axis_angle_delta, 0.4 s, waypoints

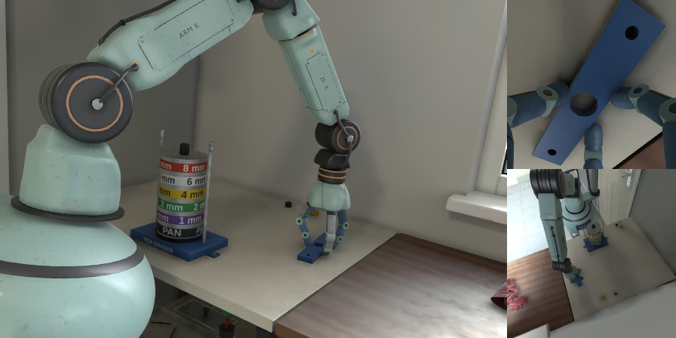R 417 -259 765, 1 0 -100, 3 -100 0, 40, tips 0 -31 147, 21 15 145, -22 15 145. Base. Camera -576 -576 1168, 87 44 -23, 47 -88 10

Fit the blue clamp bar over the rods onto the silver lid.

position: 0.0 0.0 1.7; rotation: -0.97 0.06 0.23 0.3; gripper: 2.5; thumb: 0.0 1.2 -0.3; index: -0.5 -0.9 -0.3; middle: 0.4 -0.8 -0.2
base: 0.0 0.0 0.0
